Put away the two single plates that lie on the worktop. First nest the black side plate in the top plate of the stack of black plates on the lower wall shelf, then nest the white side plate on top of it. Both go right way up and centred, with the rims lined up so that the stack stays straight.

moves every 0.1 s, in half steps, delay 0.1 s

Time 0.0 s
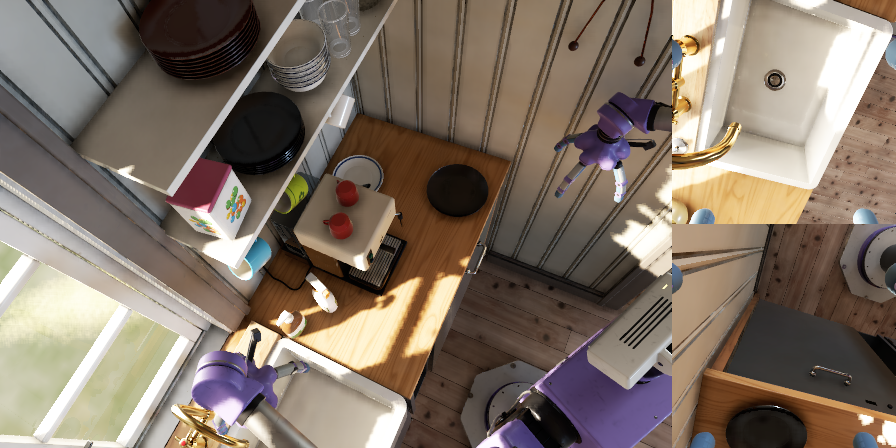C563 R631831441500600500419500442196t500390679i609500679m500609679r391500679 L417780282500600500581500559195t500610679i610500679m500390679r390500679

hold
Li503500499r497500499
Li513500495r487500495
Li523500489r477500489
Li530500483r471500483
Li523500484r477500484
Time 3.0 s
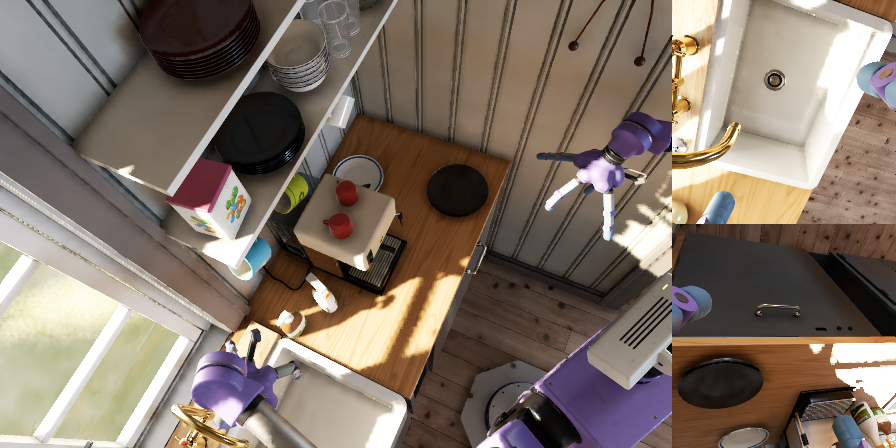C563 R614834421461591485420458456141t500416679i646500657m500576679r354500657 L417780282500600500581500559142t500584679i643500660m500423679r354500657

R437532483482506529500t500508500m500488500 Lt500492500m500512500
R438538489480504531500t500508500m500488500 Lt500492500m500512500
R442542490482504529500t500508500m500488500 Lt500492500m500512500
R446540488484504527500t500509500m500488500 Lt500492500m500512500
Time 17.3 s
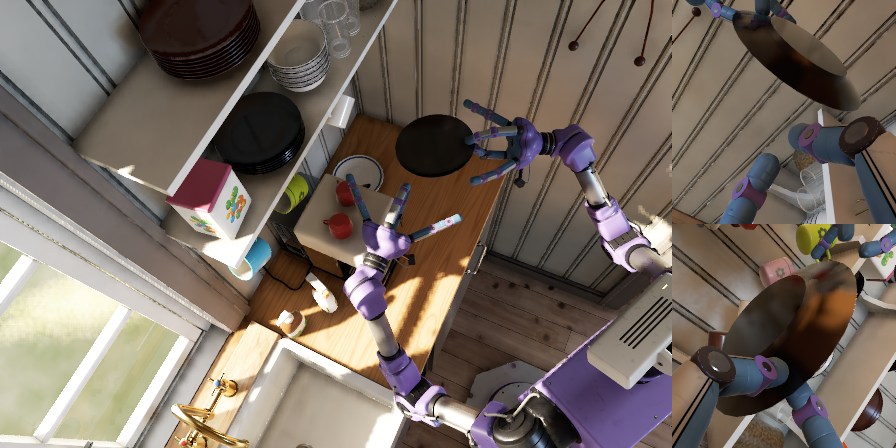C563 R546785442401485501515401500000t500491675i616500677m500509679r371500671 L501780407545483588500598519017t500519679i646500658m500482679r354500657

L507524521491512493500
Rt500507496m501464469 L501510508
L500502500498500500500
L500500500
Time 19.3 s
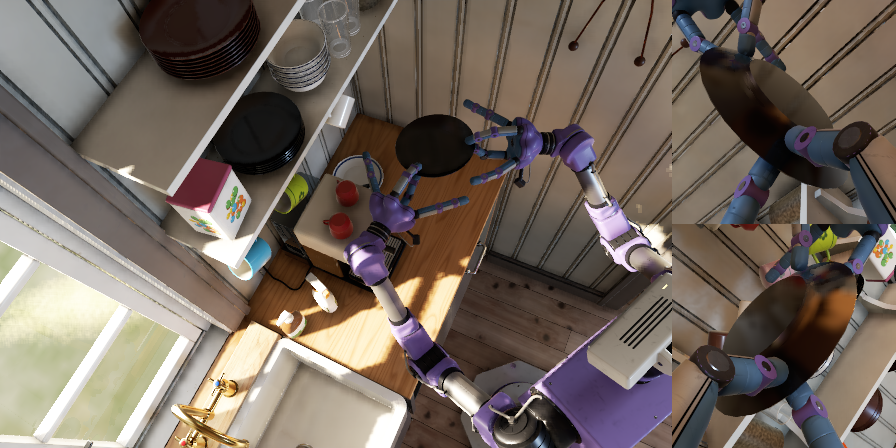C563 R546785442401485501515401500000t500491675i616500677m500508678r371500671 L509786424554496584502600504009t500514680i646500658m500485679r354500657

Lt500498499m500502499
Lt500490494i498500502m500514491r503500503
Lt500483488i495500505m500526481r507500506
Lt500479484i492500507m500532475r507500506
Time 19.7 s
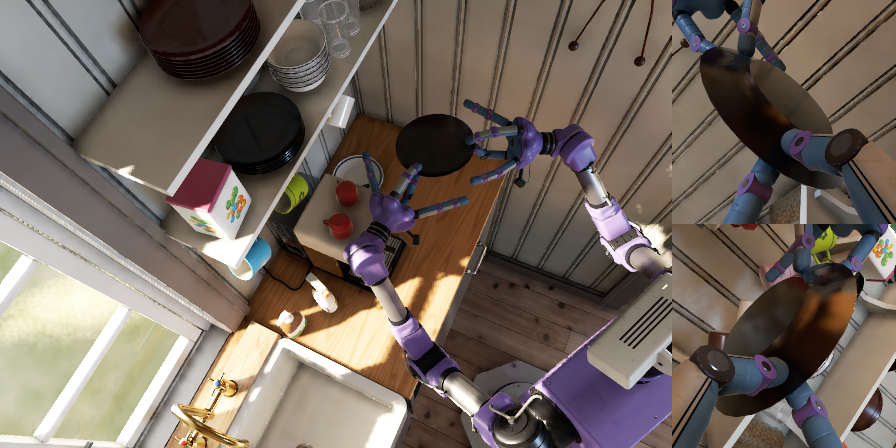C563 R546785442401485501515401500000t500491675i616500677m500508678r371500671 L509786423554496584502600504000t500508678i645500658m500488679r355500658

Lt500482487i492500507r508500507
Lt500482488i492500506m500532477r508500506
Li491500506r508500506
Rt500505498 Li493500505r508500506
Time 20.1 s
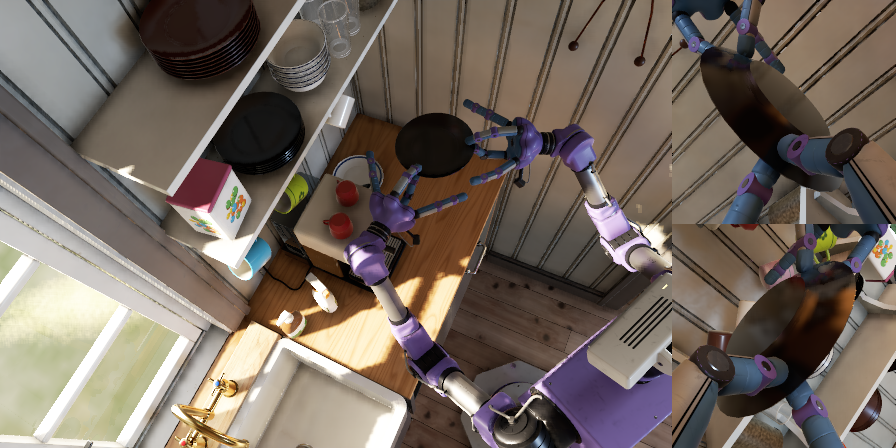C563 R546785442401485500515401499000t500491675i616500677m500508678r371500671 L509786424554496584502600503000t500507676i637500665m500489678r363500665

Li492500505m499532476r508500505
R500500500498500500500t500503499m500479485 Li492500505
Rt500500499m500500501 Li494500503r502500501
Rt500498500m500502500 Li495500503r504500502
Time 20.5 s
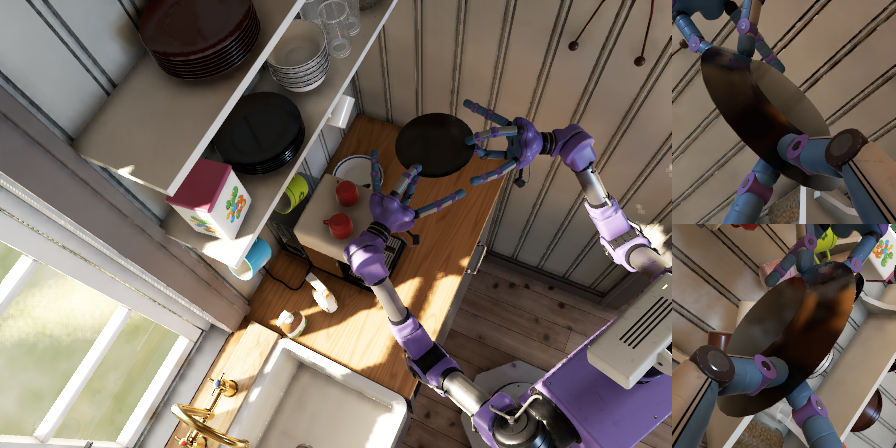C563 R546785442401485501515401500000t500491675i616500677m500508678r371500671 L509786424554496584502600503000t500507677i627500672m500489678r373500672

Rt500496500m500503499 Li496500502r505500503
Li495500502m500532476
hold
Rm500501500
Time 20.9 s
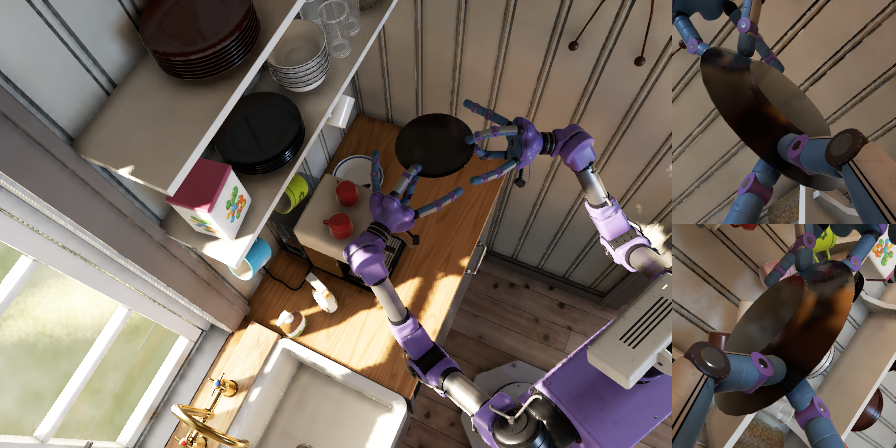C563 R546785442401485501515401500004t500488674i616500677m500511678r371500671 L509786424554496584502600503000t500507677i621500675m500489678r377500674

Rt500499501 Li496500502r501500500
hold
hold
R522504501t500498501 Lr503500501
R547510501 L502498500
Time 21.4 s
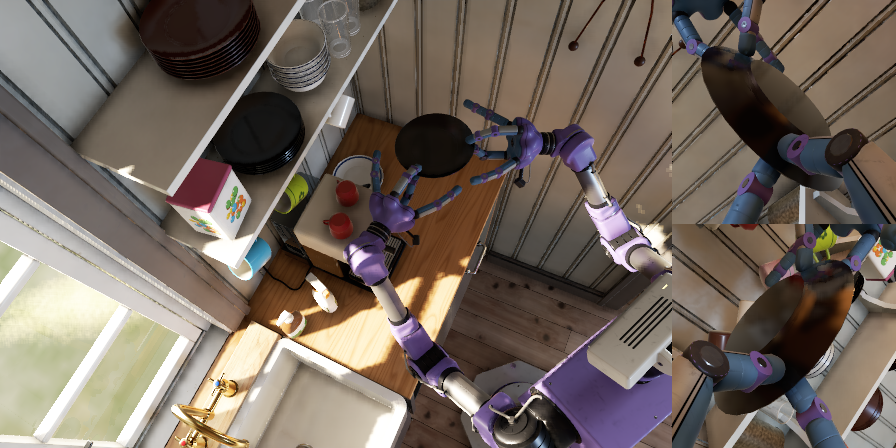C563 R546785442401485501515401500005t500487675i616500677m500512678r371500671 L509786423554497584502600503000t500507677i616500677m500489678r379500675

R561516501
R561520501i506500497m500504500r497500498 Lt500483488r503500501
R546538511501500496500t500501502i517500491m500505501r491500494
R526566524501500490500t500499502i521500487r492500494 Lm498533475
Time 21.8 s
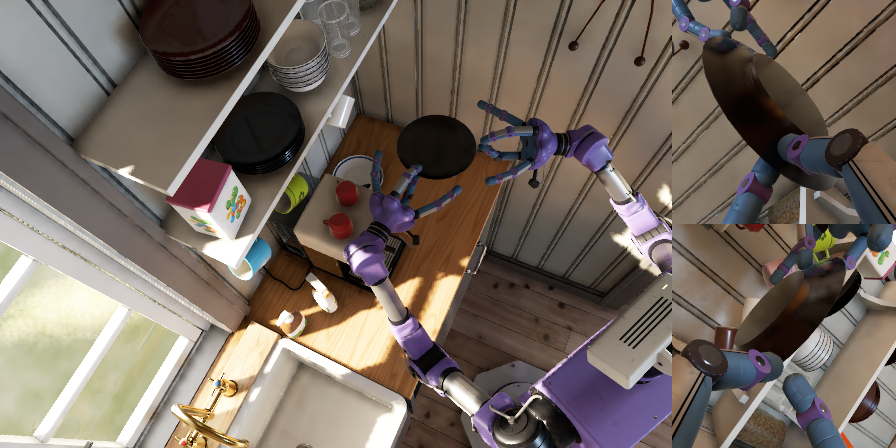C563 R557788443401485501515401500007t500485676i616500677m500512678r370500671 L509786423554497584502600503000t500507677i615500677m501489678r382500676

R493584535500500488500t500498502i520500487 L497482496502494500500
R463586538500502486500t500498501i514500490r495500496 L493458491500488500500
R443580539500504484500t500498501i510500492r495500496 L491430483498480500500
R435574538499504482500t500499501i506500495 L491414479498474500500
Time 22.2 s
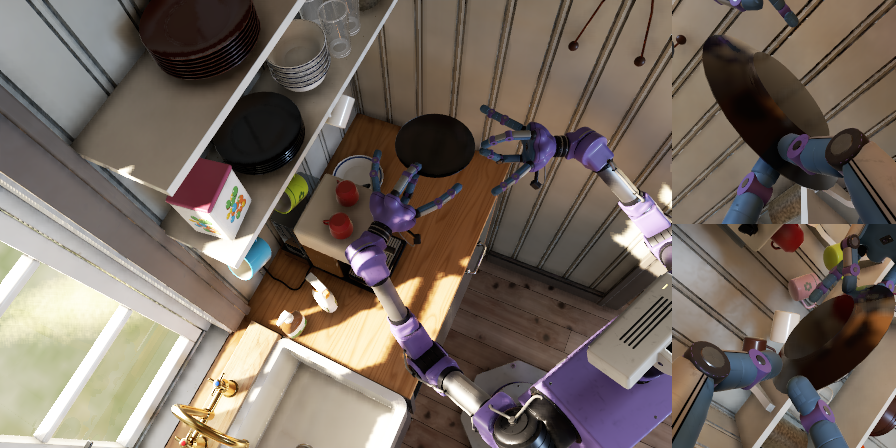C563 R557804449400493502507400500013t500484678i640500663m500516679r365500667 L508782423550498586501600502000t500507677i615500677m500489679r384500677

R433572538499504480500r495500496 L496400474500470500500
R431570540499506480500i502500498r495500496 L498394472500468500500
R429570541499506480500r495500496 L498394472502466500500
R429570541499508478500r495500496 L500394472502466500500
